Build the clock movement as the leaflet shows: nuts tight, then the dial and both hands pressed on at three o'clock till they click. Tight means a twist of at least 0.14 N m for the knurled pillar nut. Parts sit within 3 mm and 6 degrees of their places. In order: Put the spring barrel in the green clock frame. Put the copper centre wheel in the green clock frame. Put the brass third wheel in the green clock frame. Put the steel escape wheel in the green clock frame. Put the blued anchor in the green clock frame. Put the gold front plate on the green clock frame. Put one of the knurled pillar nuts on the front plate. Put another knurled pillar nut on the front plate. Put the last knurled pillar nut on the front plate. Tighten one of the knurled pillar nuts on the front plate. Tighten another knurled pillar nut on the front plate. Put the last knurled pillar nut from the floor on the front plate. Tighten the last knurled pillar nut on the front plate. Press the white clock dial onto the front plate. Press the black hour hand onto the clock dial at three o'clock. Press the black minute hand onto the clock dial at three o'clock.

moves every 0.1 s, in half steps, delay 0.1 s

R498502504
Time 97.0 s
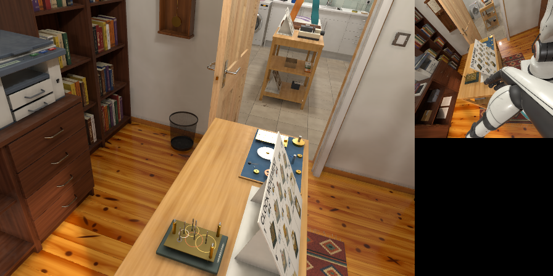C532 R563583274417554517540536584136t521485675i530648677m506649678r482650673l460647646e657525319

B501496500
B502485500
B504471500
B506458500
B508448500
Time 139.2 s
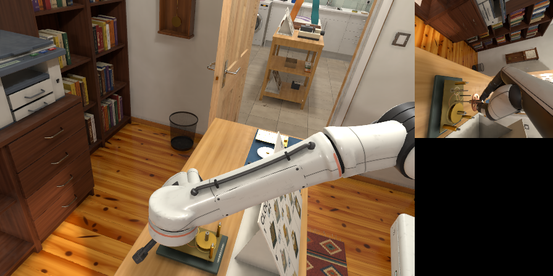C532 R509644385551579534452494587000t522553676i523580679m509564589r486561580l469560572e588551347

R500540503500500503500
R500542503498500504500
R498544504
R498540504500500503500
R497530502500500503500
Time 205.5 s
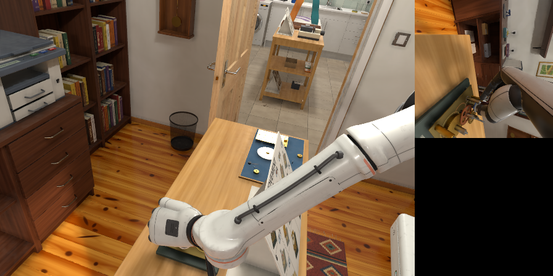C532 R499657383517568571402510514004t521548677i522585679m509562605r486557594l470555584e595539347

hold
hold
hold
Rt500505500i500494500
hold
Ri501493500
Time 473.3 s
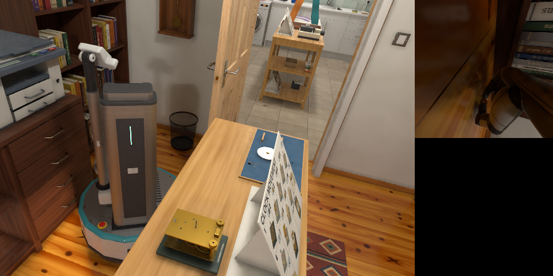C532 R340878712538556574411500545006t524545654i526581657m510564590r485560580l469559573e357735642

R502502499
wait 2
Rt501503499i501498499
Rt500501500i500499500
Rt500499500i500501500
Rt500498500i500502500
Rt500497500i500503500
R500500500t500496500i499504500
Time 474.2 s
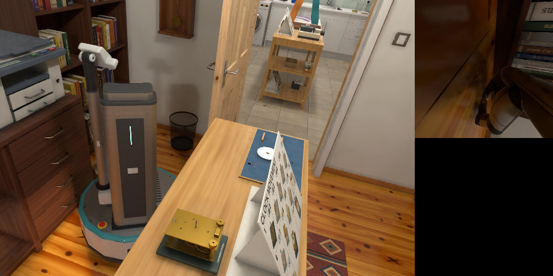C532 R340878712538556574411500545007t524545654i526581657m510564589r485560580l469559572e357735642

Rt500494501i498511500m500498506r500500504l501498503
Rt500494501i498511500m500499508r500498505l501497505
Ri499506500m499499508r501496506l501497508
Ri500500499m499500509r500498508l501499505
Ri500498500m499499507
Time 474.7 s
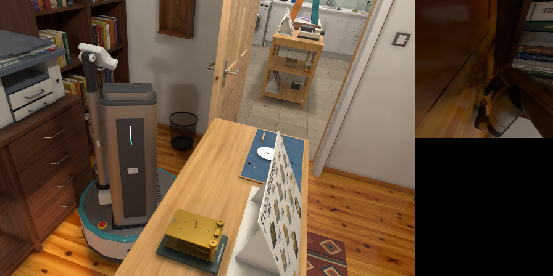C532 R340878712538556573411500545018t524538655i524593657m509563597r486558585l469556577e357735642

Rm500499505r500500506l501500502
Rt501500500m500500503l500500502
Rt501501500r500500503l500500502
Rl500500503
Rt501502500m500500501l501500502
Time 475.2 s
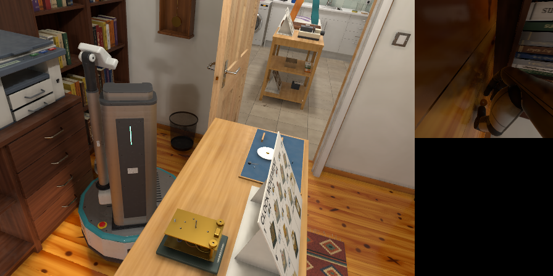C532 R340878712538556573411500545018t524538655i524592657m509562605r486557594l469556583e357735642

hold
R500500500t501502500
Rt501502500
Rt501502500
Rt501503500
R500498500t501498499i500503499
R500492500i500503500
R500486500t500496500
R500480500t499499500
R501474502t500502501
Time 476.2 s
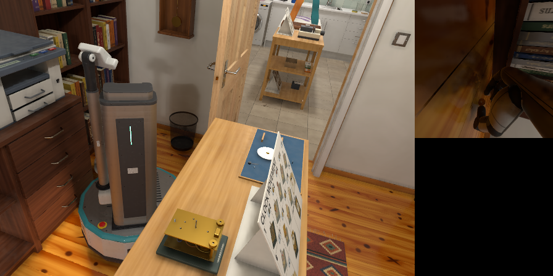C532 R340876712538556574411500545020t525536654i524594657m509562605r486557594l470556584e357734642

R500472503497498502500t500503500
R500476503488496504500t500502500
R502480506478494510500
R503484507470492514500
R503492507466490515500
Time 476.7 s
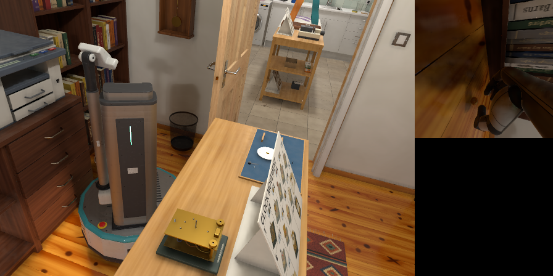C532 R340870712531566568409500542018t524539655i524594657m509562605r486557594l470556584e361723645

R503498507466490515500
R505498506466490515500
R505498506466490515500
R505498506467490513500
R505498506472492512500
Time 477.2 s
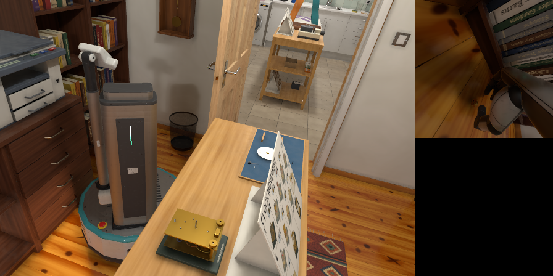C532 R339871713517587547406500533018t524539655i524594657m509562605r486557594l470556584e374713654

R503498507473492511500
R505500506473494508500
R503498507476494509500
R502498506478494507500
R504500505478494507500
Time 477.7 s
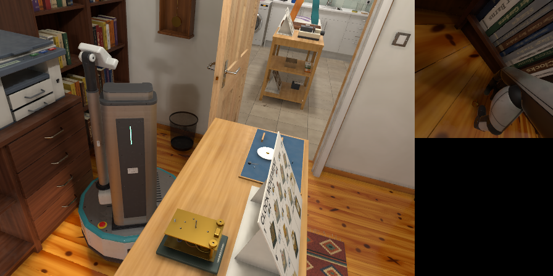C532 R339871713507596526403500526018t524539655i524594657m509562605r486557594l470556584e383712659

R502500503479494506500
R502500503479494506500
R502500506478494507500
R501500504475494507500
R501500504474494506500
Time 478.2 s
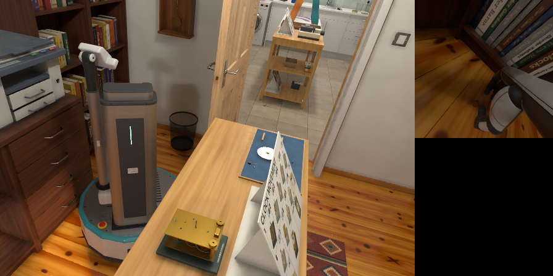C532 R339872713500600507402499520018t524539655i524594657m509562605r486557594l470556584e389715662

R504500505474494506500
R502500503472494507500
R501502504471494505500
R501502504473492504500
R502500503475494504500
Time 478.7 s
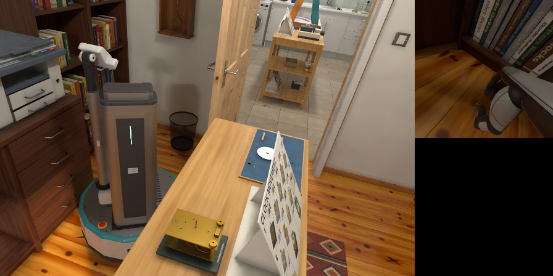C532 R339872713496598480401499514018t524539655i524594657m509562605r486557594l470556584e394727665

R504500502480496503500
R501500502484498502500
R500500500491498502500
hold
hold
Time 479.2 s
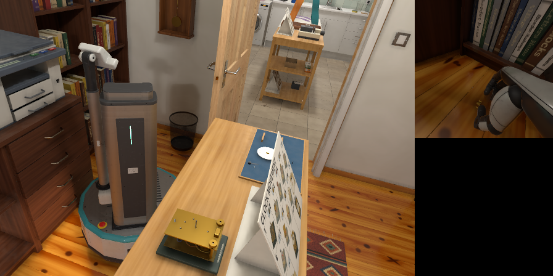C532 R340872713495594466400499510018t524539655i524594657m509562605r486557594l470556584e397741665

hold
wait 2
R504502502498512501500
R508508501495522504500
R506512498495522504500
R502516493497518502500
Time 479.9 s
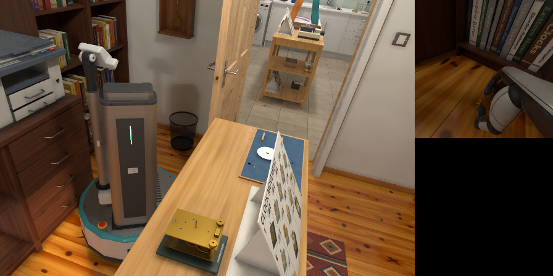C532 R340873713491593465402498518018t524539655i524594657m509562605r486557594l470556584e398741665

R498516491
R498518491500502500500
R498518491
R498516491
R498512494
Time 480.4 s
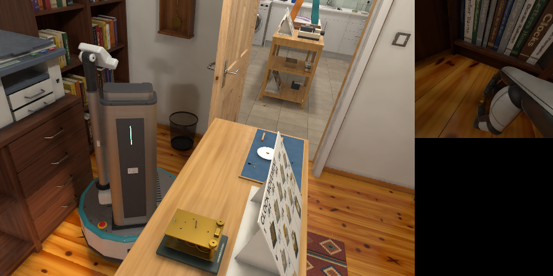C532 R340878711488593464404497526018t524539655i524594657m509562605r486557594l470556584e398743665

R499508496
R500504497
hold
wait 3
Rt500504500i500495500
hold
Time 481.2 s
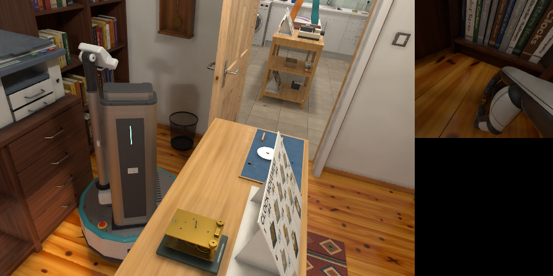C532 R340880711488593464404497526018t524539655i524594657m509562605r486557594l470556584e398744665

Rt500504500i500495500
Rt500503500i501494500
hold
Rt500502500i501494500
Rt500503500i500494500
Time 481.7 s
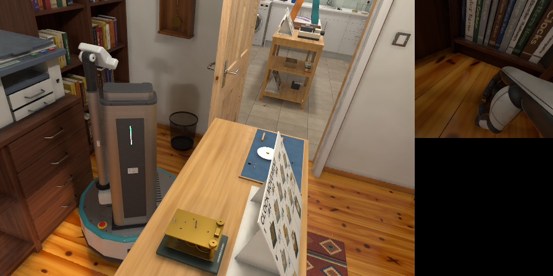C532 R340880711488593464404497526009t524544655i525587657m509561605r486557594l470556584e398744665

Rt500503500i500494500
Rt500499500i500499499
Rt501501498i501497497m500500499r500500498l500500499
Rt501504497i501495496m500500495r500500496l500500496
Rr500500496l501501496
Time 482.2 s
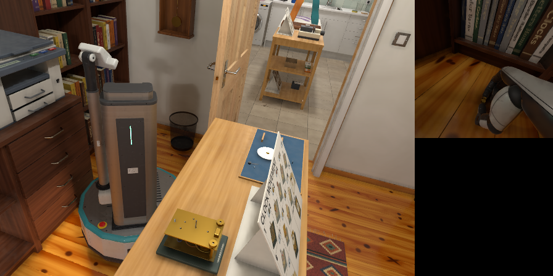C532 R340880711488593464404497526007t524544655i526583657m509561605r486557594l470556584e398744665

Rt500506499i501495499m500500495r500500496l501501496
Rm500500496r500500496l501501497
Rm500500496r500500496l501501497
Rm500500496r500501496l500501497
Rm500500496r500501496l500501497
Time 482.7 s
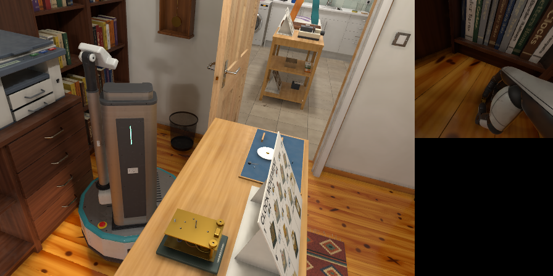C532 R340880711488593464404497526005t524545654i526582657m509562597r486557587l470557578e398744665

R499496498t501505498m500500496r500501496l500501497
R499492498i500495497m500500496r500501496l500501497
R500488500
R502484499m500501497r499502498l500501498
R502484499
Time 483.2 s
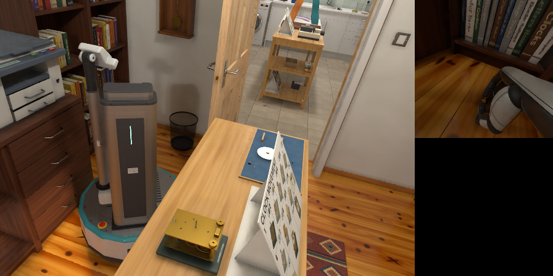C532 R340878710488593464404497526005t524545654i526582657m509562591r486558581l469559573e398743665

hold
Ri501495498m500502499r500502499
hold
R500498500
hold
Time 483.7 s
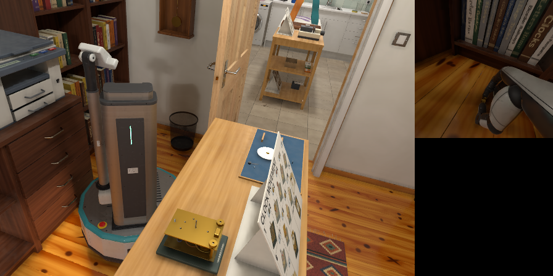C532 R340877710488593464404497526006t524545654i526582657m509564589r486561580l469560572e398740665

hold
R499498498504502499500
R499498498513502497500
R497496500522502495500
R499498498527504492500
R498498497529504492500
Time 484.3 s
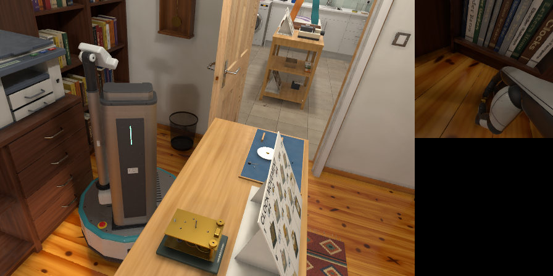C532 R339876711489596473404497527006t524545654i526582657m509564589r486561580l469560572e396734666

R496498495531502491500
R499498496528502490500
R499498496527504492500
R499498496525504490500
R498498497524502491500
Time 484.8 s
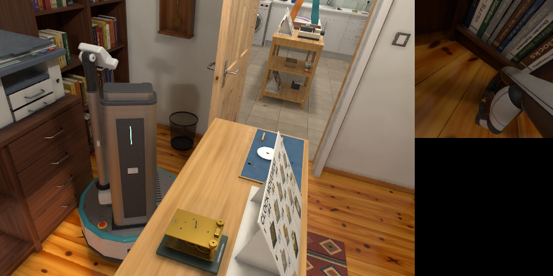C532 R339876712497600500405497531006t524545654i526582657m509564589r486561580l469560572e391721663

R498498497524502491500
R498500497524502491500
R498500497524502491500
R496498498524502491500
R496498498525502490500
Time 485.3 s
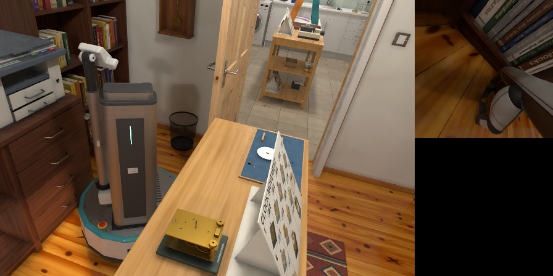C532 R339876712506597522406498533006t524545654i526582657m509564589r486561580l469560572e384716660

R495500497527502492500
R496500495530504489500
R498500497531504488500
R496500498533504487500
R495502497534504485500
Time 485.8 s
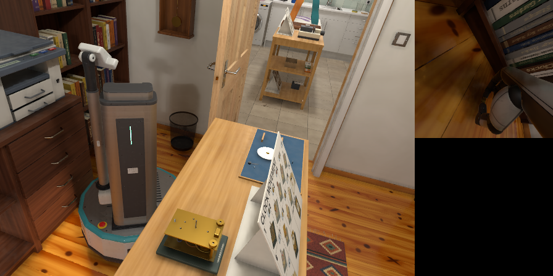C532 R339876713516588545407499536006t524545654i526582657m509564589r486561580l469560572e375717655

R495504497534504485500
R496506495534506485500
R496508498534506485500
R495512497533504487500
R495512497525502490500
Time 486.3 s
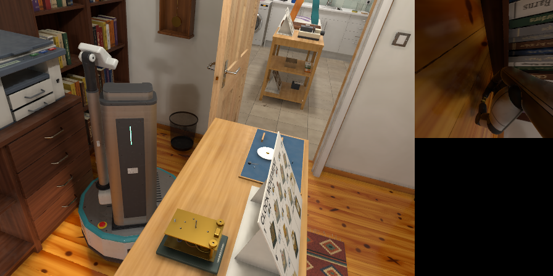C532 R340876713529568567408500540006t524545654i526582657m509564589r486561580l469560572e363727648

R496508498519502492500
R497506500
R499506498
hold
hold
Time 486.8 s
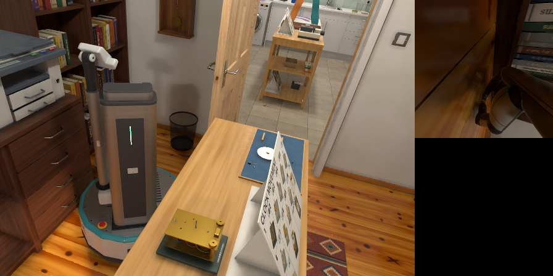C532 R339878714534556575409500542006t524545654i526582657m509564589r486561580l469560572e359735644

R500500500
hold
hold
R500502500
R500504500
R500504500
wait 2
Rt500503499i500498499
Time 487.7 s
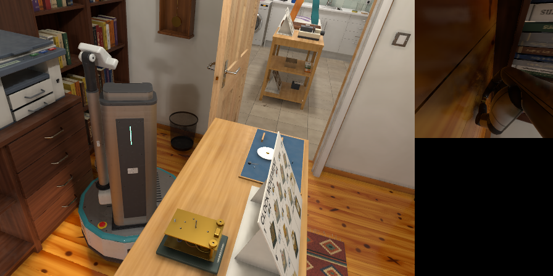C532 R339878714534556575409500541007t524545654i526582656m509564589r486561580l469560572e359736644

Rt500501500i500500501
Rt500499500i500501500
Rt501498500i500502500
Rt501498500i500503500
Rt500497500i499504501
Rt500491501i498514501m500498506r500497504l501498504
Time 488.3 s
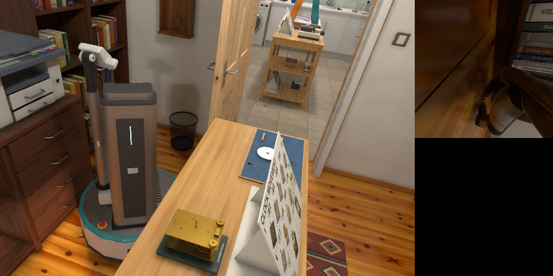C532 R339878714534556575409500541009t524543654i526582656m509564589r486561580l469560572e359736644

Rt500490501i498516501m500497510r500496505l500498504
Rt501491501i498516501m500498512r500497510l501497508
Ri499508500m500500509l500499505
Rt502501501i500499500m500500507r500500508l501498508
Rt502508499i501492498m500500503r500500503l501499504
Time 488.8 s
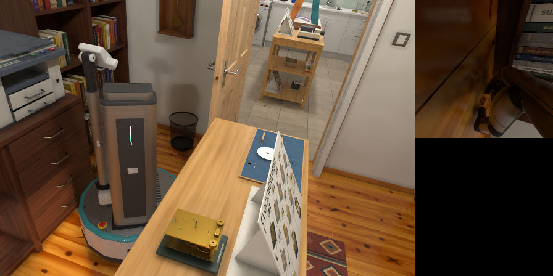C532 R339878714534556575409500541025t523534654i523600657m509562601r486557589l469556580e359736644

Rt503517495i503484494m500500497r500500499l501500500
Rt504525491i504479490m500500495r500500496l501501496
Rt503520493i503484493m500500495r500500496
Rt501509498i501492499m500500496r500500496l501501496
Rt501504500i500496501m500500496r500501496l501501497
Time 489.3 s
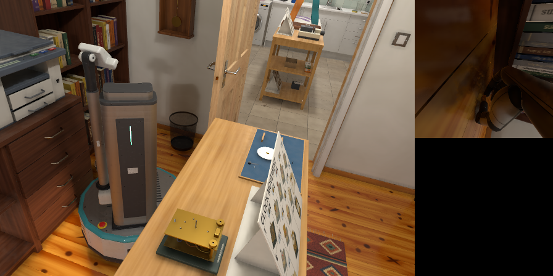C532 R339879714534556575409500541002t525550650i526586651m509562599r486557589l470556580e359736644

Rt501499501i500500501m500500496r500501496l501501497
Rt500495502i499503502m500500496r500501496l500501497
Rt500492503i499507502m500500496r499501496l500501497
R503496500t500492503m500501497
R502494499t500493502i499504501m500501502r499501502l500499502
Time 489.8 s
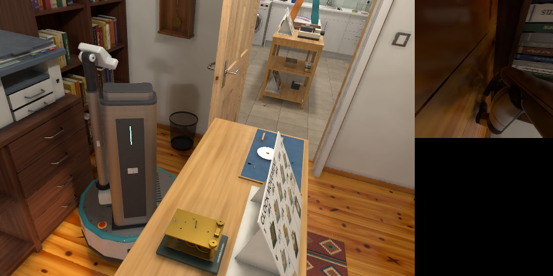C532 R339878714534556575409500541007t524547652i525589655m509562593r486558583l470558575e359736644

R500494500i500500501m500500513r500498512l501497510
R498486501494500502500t500497500i500501501
R500474503482498509500r500499508l501499507
R501468504473498514500l500500502
R502470503468498515500
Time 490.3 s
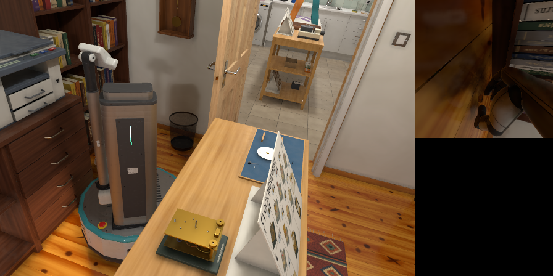C532 R339875714532562572409500541018t524539654i524594656m509562605r486557593l470555584e361730645

R500474503467498516500
R502480503465500517500
R502488503464500519500
R502492503465498520500
R504494505467498519500
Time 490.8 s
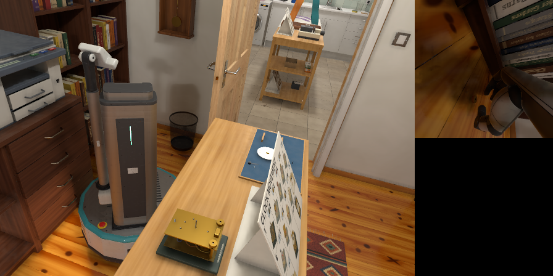C532 R339871713520584550408498540018t524538654i524594656m509562605r486557594l470555584e371714652

R504496505470500517500
R502498503474500513500
R501500502480500511500
R501498502488500507500
hold
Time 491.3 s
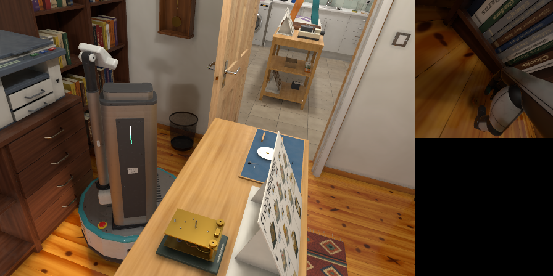C532 R338871712508596528409496540018t524538654i524594656m509562605r486557594l470555584e381711657

hold
hold
hold
hold
R497512502
R493524503
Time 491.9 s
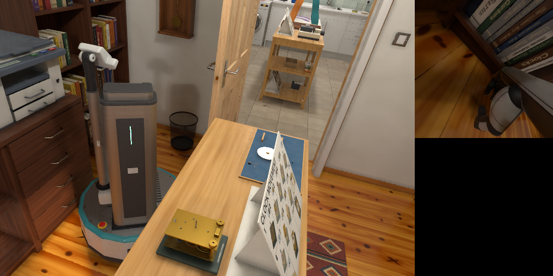C532 R338871712507596525409496540018t524538654i524594656m509562605r486557594l470555584e382711658

R494530502
R497528500
R500522497
R502516499
R500512500
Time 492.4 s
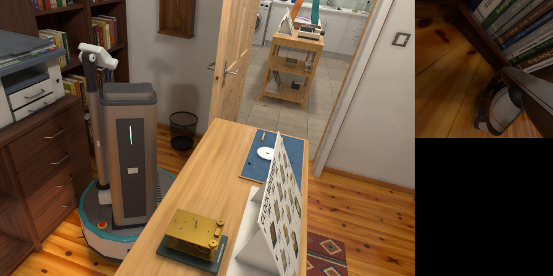C532 R337878713507597525409496541018t524538654i524594656m509562605r486557594l470555584e380718659

R500508500
R500502500
hold
Rt500501501
hold
Ri499501500
hold
hold
Rt501505501i501495500
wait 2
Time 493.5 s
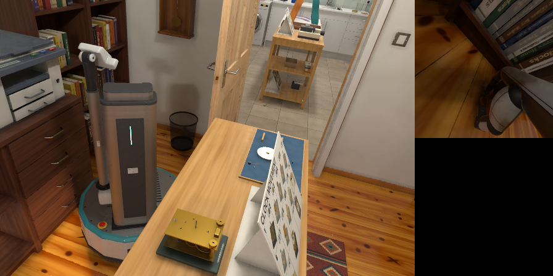C532 R338880713507597525409496540018t524539654i524594656m509562605r486557594l470555584e380720659

Ri500495500
Ri500495500
Ri500495500
Rt500503500i500495500
Rt500504500i500495500
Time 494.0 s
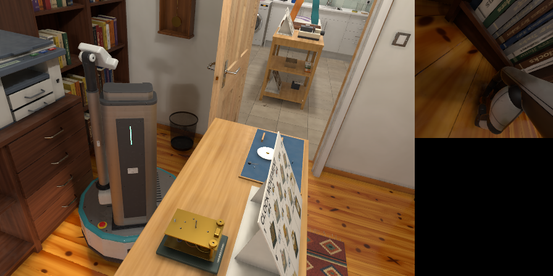C532 R338880713507597525409496540010t524543655i525587657m509562605r486557594l470555584e381720659

Rt500504500i500495500
Rt500499500i500499500
Rt501501499i501498499r500500499l501500499
Rt501504498i501496498m500500496r500500496l501501496
Rt501505498i501495498
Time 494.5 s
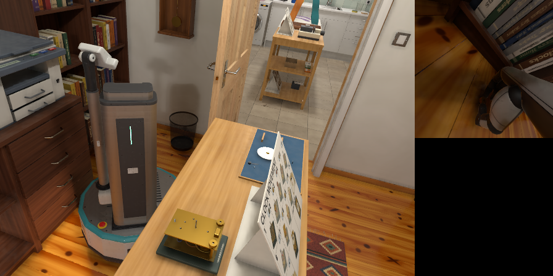C532 R337880713507596525409496540007t524544655i525584657m509562605r486557594l470555584e380720659

Rt501506498i501494498m500500495r500500496l501501496
Rm500500495r500500496l501501496
Rr500500496
Rm500500496r500501496l500501497
R502498499m500500496r500501496l500501497
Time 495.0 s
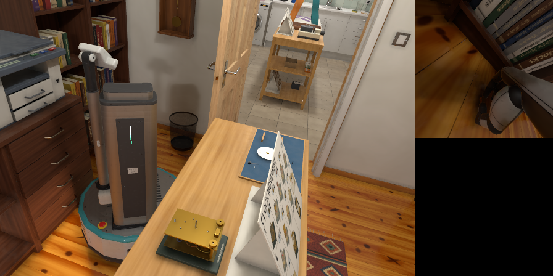C532 R337880713507596525409496541005t524546654i526583656m509562597r486557587l470557578e380720659

R502494499
R502486499t500504499i500495498m500500496r500501496l500501497
R500482500t500502500i500497499m500501497
R500482500i500498499m500501499r499502499l501500500
R499482498m500500502r499501502l501499502
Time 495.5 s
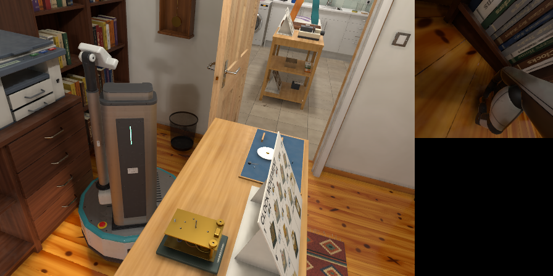C532 R338877713507596526409496540006t524546654i525583657m509562592r486558582l469559574e381718659

R498484501m500500504r499501503l501499503
R500492500498500501500
hold
hold
Rm500500501r500500501l500499501
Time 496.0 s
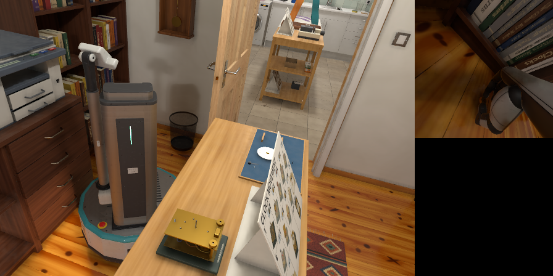C532 R337874713506597525409496540006t524545655i525583657m509563595r485559584l470558577e381715658

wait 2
R500480500
R502460499
R504442502
R511436501500502500500i501496499m500500499r500500499l501501499
R524426501500506500500t501504498m500500498r500500498
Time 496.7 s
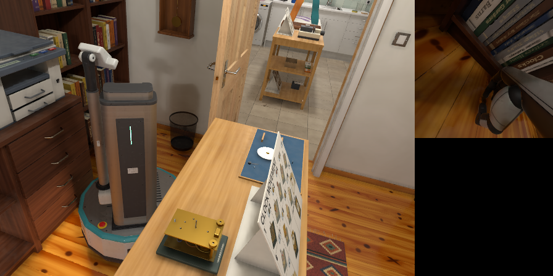C532 R338865713506597525409495541006t524545655i525583657m509563596r486559585l469557577e382708657

R540420502499508498500i501496498m500500497r500501497l501501497
R554420503499510498500t501505498i501495498m500501496r500501497l500501497
R561428503499510498500i501495497r500501497l500501497
R565438502499512498500m500501497r500501497l500501498
R565448502499512498500
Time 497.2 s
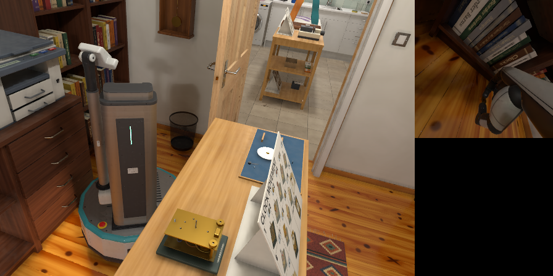C532 R351844713508596525412495548006t524545654i526582656m509564591r486560581l469559574e390688652

R555466502499510498500
R539482504499508498500
R521494501
R507498499t500504499i500497499
Rt500503499i500498499
